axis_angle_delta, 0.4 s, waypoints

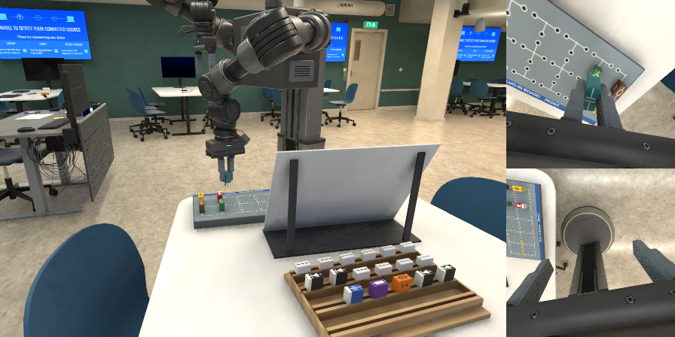R 301 -99 455, 0 0 -100, 0 -100 0, 110. L 407 262 145, 0 0 -100, 100 -2 0, 16. Base. Camera 817 1072 479, -50 -80 -32, -85 53 0

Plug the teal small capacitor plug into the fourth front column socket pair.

right position: 0.0 0.0 0.0; rotation: 0.34 -0.90 -0.26 0.1
left position: -7.0 -5.4 -4.4; rotation: -0.01 0.02 -1.00 19.6; gripper: 0.0
base: 0.0 0.0 0.0
